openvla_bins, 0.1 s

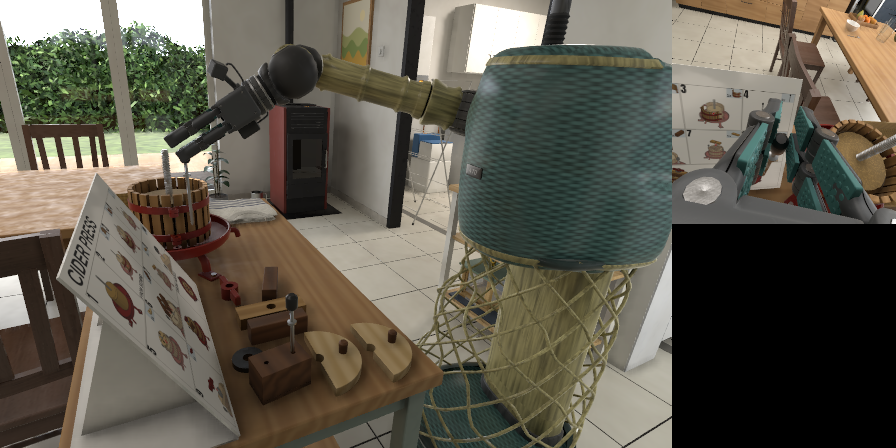R -269 -141 679, -84 53 2, -19 -35 92, 17. Camera 1239, 4 -94 -35

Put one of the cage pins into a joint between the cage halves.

116 119 141 127 133 130 0
